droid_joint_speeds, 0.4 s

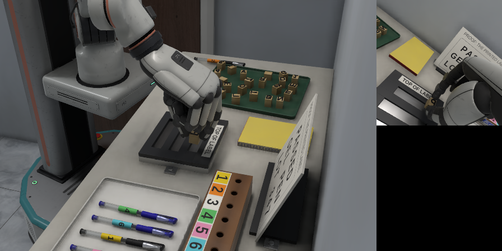R joints 42 23 82 16 69 -90, 615 -332 70, -1 -1 -100, 97 26 -1, 2, tips 30 49 177, 31 86 179, 7 57 90, -14 54 83, -30 53 78. Torso joints 295. Camera 1029 -981 598, -46 70 -55, 84 54 -2

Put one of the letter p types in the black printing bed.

[0.04, -0.04, 0.12, 0.15, -0.10, -0.14, 1.00, 0.000, 0.000, 0.000, 0.000, 0.000, 0.000, 0.000, 0.000, 0.000, 0.000, 0.000, 0.000, 0.000, 0.000, 0.000, 0.000]
